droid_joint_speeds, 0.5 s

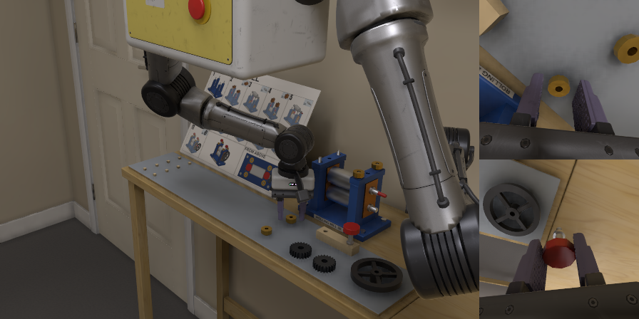R joints -14 33 -21 123 25 -96 4, 273 -261 138, 0 1 -100, 50 -87 0, 34. L joints 17 27 -72 99 25 -80 112, 285 89 35, 0 0 -100, -70 71 0, 38. Torso joints 624. Base. Camera -568 -680 668, 61 68 -40, 75 -67 1

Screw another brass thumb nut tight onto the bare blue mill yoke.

[0.00, 0.00, 0.00, 0.00, 0.00, 0.00, 0.00, 1.00, -0.01, -0.01, 0.00, -0.05, -0.01, 0.04, -0.01, 0.60, 0.000, 0.000, 0.000, 0.000]
